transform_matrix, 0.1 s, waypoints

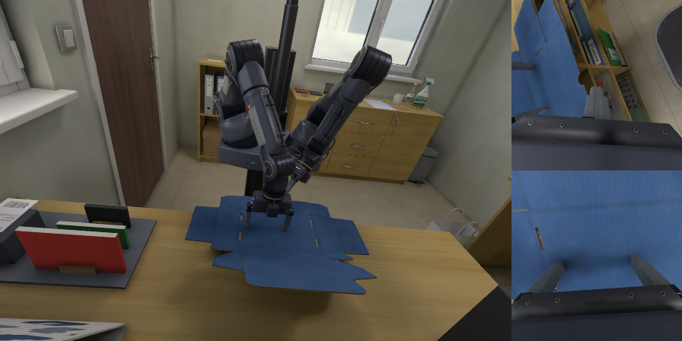R 505 -33 15, 0 0 -100, -1 100 0, 110. L 325 45 13, 39 -49 -78, -68 42 -60, 0. Base. Camera 1058 -145 560, -85 8 -53, 2 99 12
right matrix: -1.000 -0.008 0.001 0.505 -0.008 1.000 0.000 -0.033 -0.001 0.000 -1.000 0.015; gripper: 0.110
left matrix: -0.617 -0.682 0.393 0.325 -0.769 0.416 -0.486 0.045 0.168 -0.602 -0.781 0.013; gripper: 0.000
base: 0.000 0.000 0.000

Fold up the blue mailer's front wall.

right matrix: -1.000 -0.007 0.000 0.505 -0.007 1.000 0.000 -0.034 0.000 0.000 -1.000 0.008
left matrix: -0.610 -0.685 0.400 0.341 -0.775 0.410 -0.480 0.047 0.165 -0.603 -0.781 -0.015
